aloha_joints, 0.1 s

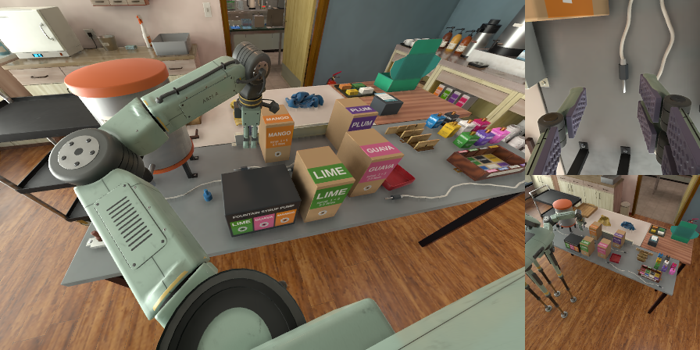R joints -34 104 74 101 -95 -99 -147, 732 -148 974, 22 1 -98, -96 20 -21, 48. Torso joints 609. Base. Camera 231 -25 1338, 64 -22 -74, -32 -95 0
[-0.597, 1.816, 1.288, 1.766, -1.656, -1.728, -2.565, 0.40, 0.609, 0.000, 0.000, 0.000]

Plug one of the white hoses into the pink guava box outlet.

[-0.521, 1.796, 1.411, 1.682, -1.641, -1.766, -2.513, 0.26, 0.608, 0.000, 0.000, 0.000]
